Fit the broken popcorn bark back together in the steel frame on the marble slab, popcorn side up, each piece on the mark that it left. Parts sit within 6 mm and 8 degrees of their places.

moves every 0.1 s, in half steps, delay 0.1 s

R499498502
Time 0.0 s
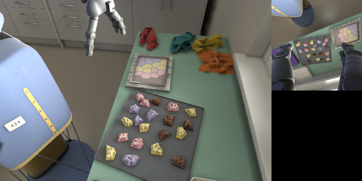C547 R470605417500600501559499581152t500408677i515590678m485590678e400521327

B499501503
B496503512
B492507525
B488510536
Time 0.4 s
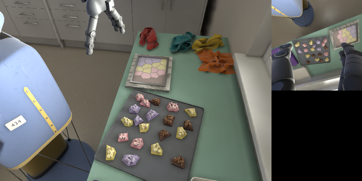C547 R468605421500600501556499583152t500408677i515590678m485590678e401521329

B484512546
B481514556
B478517565
B477518570
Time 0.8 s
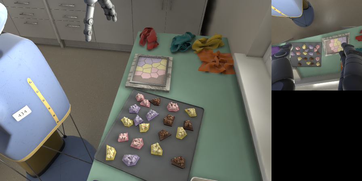C547 R460605448500600501543499590152t500408677i515590678m485590678e407521344

R499500502 B475519574
B474519575
B474519574
B475519572
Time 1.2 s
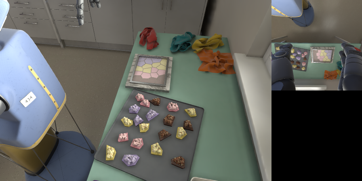C547 R439605485500600501521499598152t500408677i515590678m485590678e412521371

B477518569
B479516563
B481514555
B485512544
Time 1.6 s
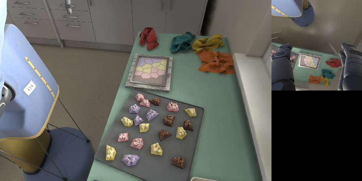C547 R415605513500600500501500600152t500408677i515590678m485590678e411521396

B489509534
B493506522
B496503510
hold
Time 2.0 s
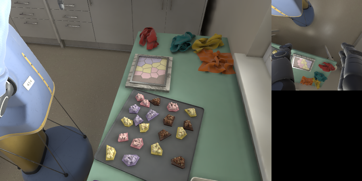C547 R402605524500600500492500600152t500408677i515590678m485590678e408521409

hold
hold
hold
hold
R500500498t500506500i500494500m500494500e497496495
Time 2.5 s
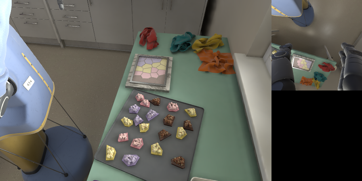C547 R402605523500600501492499600152t500408677i515590678m485590678e408521409

R502502493500498500500t500512500i500488500m500488500e493494489
R510506483500494500500t500511500i500489500m500489500e505498480
R520514470500490500500t500509499i500490499m500490499e521502470
R532522455500486500500t500507499i500489499m500489499
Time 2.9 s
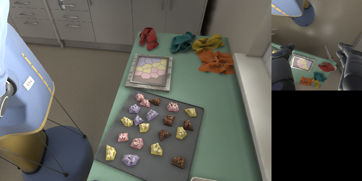C547 R403606521500600501490499599138t500419677i515579679m485579679e407520407

R543528440500482500500t500506500i500489500m500489500
R552534427500478500500t500506500i500488500m500488500
R557538420500474500500t500507500i500488500m500488500e542508422
R558540418500474498500t500508500i500488500m500488500e536508419
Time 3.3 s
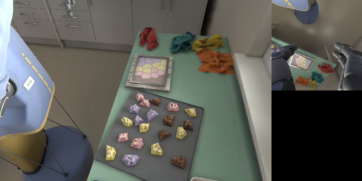C547 R413612509499600501477499597116t500427677i515566678m485566678e417522394

R557538420500474498500t500508500i500488500m500488500e533510424
R559540422500474500500t500509500i500488500m500488500e531512424
R559540422498476500500t500509500i500488500m500488500
R560540419498474499500t500510500i500488500m500488500
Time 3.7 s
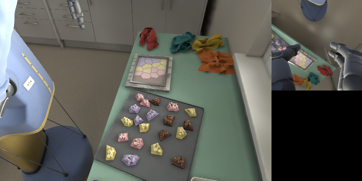C547 R426622490499600501457499590091t500437677i515551678m485551678e424524376

R559540422500474498500t500510500i500488500m500488500
R557540422500474498500t500510500i500488500m500488500e516516430
R559540422498474499500t500512500i500495500m500495500e510514434
R559538422498474499500t500512500i500495500m500495500e511516436
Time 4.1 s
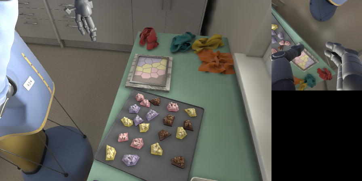C547 R440632472500600501440499580064t500450677i515536678m485536678e429528359

R559540422500476498500t500512500i500496500m500496500e511518436
R559540422500476498500t500503500i500499500m500499500e509518436
R558540420498474499500t500503499i500496499m500496499e508520440
R559538422498474499500t500504500i500499500m500499500e508522442
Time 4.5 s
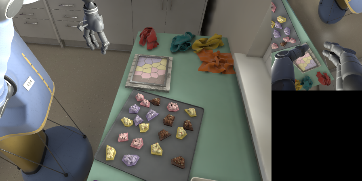C547 R453641453500600501425499566046t500463677i515531678m485531678e431532344

R559540422500474498500t500505500e506522443
R557538422500476498500t500504500e505522445
R558538420498474499500i500498500m500498500e506524447
R561538421498474499500t500501500i500500501m500500501e506526449
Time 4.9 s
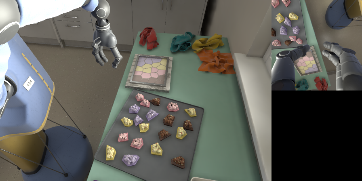C547 R467651435499600501413499550041t500467677i515530678m485530678e433537331

R561540423500476498500t500501500i500501500m500501500e505526452
R559540422500474498500i500501500m500501500
R558538420498474499500
R561538421497474497500
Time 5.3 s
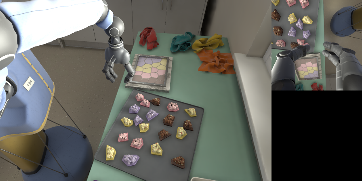C547 R480660417499600501405499531040t500468676i515530678m485530678e434543320

R559538424499474496500e513540453
R559538422500476498500e517546451
R557540424498476499500e524560447
R555540431500476498500e523558453
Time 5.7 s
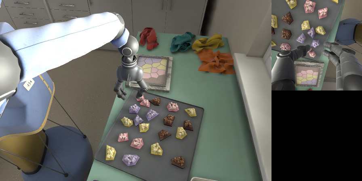C547 R493670398499600501401499512040t500468676i515531678m485531678e436551309

R549538439500480498500
R536536452497486497500
R523538470497490497500
R513534485500494498500e520540483
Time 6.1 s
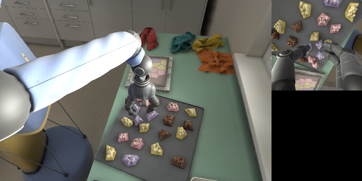C547 R504680384499600501400499496040t500468676i515531678m485531678e439561301

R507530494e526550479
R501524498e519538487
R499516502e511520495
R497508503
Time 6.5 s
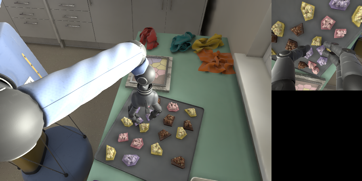C547 R506687381500600501400500494040t500468676i515531678m485531678e443569297

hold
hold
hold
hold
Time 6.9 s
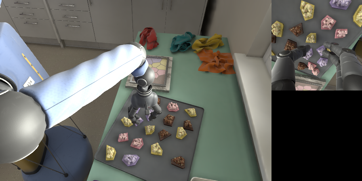C547 R506688381500600501400500494040t500468676i515531678m485531678e444569297

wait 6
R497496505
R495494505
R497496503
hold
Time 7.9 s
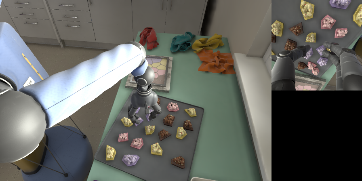C547 R506688382500600501400500494040t500468676i515531678m485531678e444569297

hold
R500496500t500499500i500501500m500501500
R504496499498502500500
R511498493498506500500
R520498489500508500500
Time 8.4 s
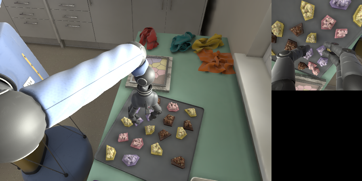C547 R506688381500600500400500494041t500467676i515531678m485531678e444569298

R523498486500508500500
R521498486500508498500
R515506492500508498500
R505516497
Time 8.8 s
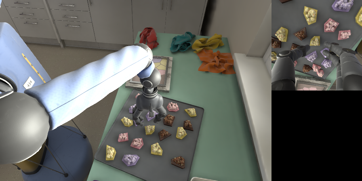C547 R512688378500600500400500501042t500467676i515531678m485531678e445571297

R500528500
R499538502
R499538502e515520501
R499534502e513516501
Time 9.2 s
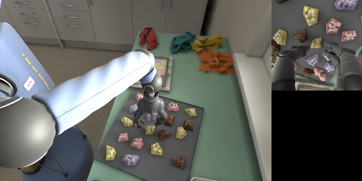C547 R512695377500600500400500503042t500467676i515531678m485531678e447574297

R497524503
R496516501t500504500i500495500m500495500
R498506500t500512500i500488500m500488500
Ri500488500m500488500
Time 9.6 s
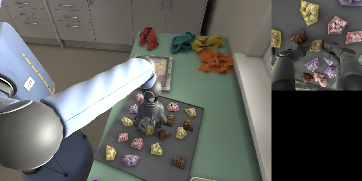C547 R513701378500600500400500502040t500468676i515530678m485531678e449577297

Rt500508500i500488500
Rt500502499i500499499m500497499
Rt500505497i500498497m500496497
Rt500509496i500496497m500494497
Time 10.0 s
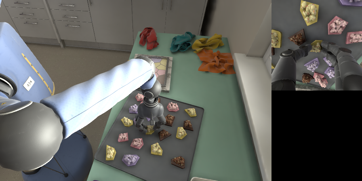C547 R513701377500600500400500502029t500473678i515523679m485525679e449577297

R499492502t500508497
R497484503t500509498i500494499m500493498
R497466505
R498448509500498500500
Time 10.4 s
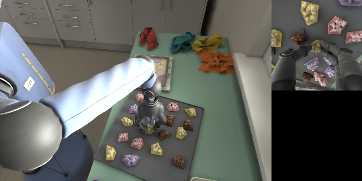C547 R512699378500600500400500502028t500474677i515524678m485525678e449576297

R496438524500492500500
R493440545498486500500e498466533
R491454570498478500500e511466555
R490474591500470500500e525474566
